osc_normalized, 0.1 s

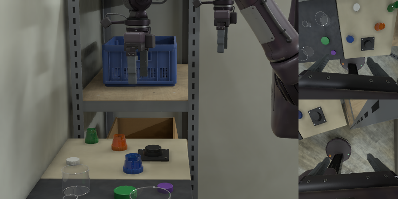R 301 -225 323, 0 0 -100, 0 -100 0, 110. L 495 130 281, 0 0 -100, 0 -100 0, 110. Base. Camera 154 1403 504, 23 -95 -21, -97 -24 -1

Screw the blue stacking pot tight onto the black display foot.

[0.000, 0.004, 0.000, 0.000, 0.000, 0.000, -1.00, 0.000, 0.003, 0.000, 0.000, 0.000, 0.000, -1.00, 0.062, 0.125, -0.088]
